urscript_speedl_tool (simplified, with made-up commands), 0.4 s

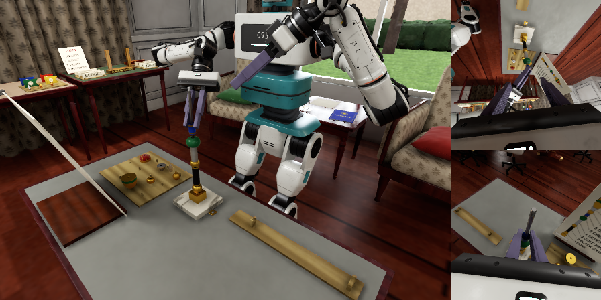R -107 298 720, -16 77 -62, -97 0 25, 21. L 43 153 671, -67 69 28, -38 0 -92, 80. Camera 604, -1 48 88, 100 1 0

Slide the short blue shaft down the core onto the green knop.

right: speedl(in_tool([-0.020, 0.000, 0.025, 0.00, 0.00, 0.00]), a=5)
right: rq_move(146)
left: speedl(in_tool([0.000, 0.000, 0.000, 0.00, 0.00, 0.00]), a=5)
left: rq_move(97)
